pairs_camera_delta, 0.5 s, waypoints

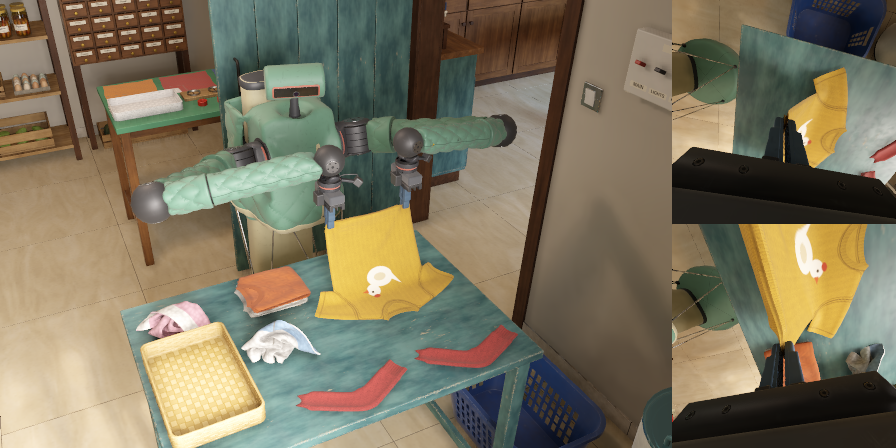R -19 -2 1983, 0 84 54, 42 49 -76, 5. L 212 -64 2076, 1 84 54, 43 49 -76, 4. Base. Camera 1282, -1 -84 -54

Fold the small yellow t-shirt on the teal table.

R: position x=+22 y=-33 z=-65 rotation rx=+0.0 ry=+0.4 rz=+0.2 grip=+2 | L: position x=+23 y=-32 z=-67 rotation rx=-0.5 ry=+0.3 rz=+0.4 grip=-2 | base forward=+0 left=+0 turn_left=+0.0
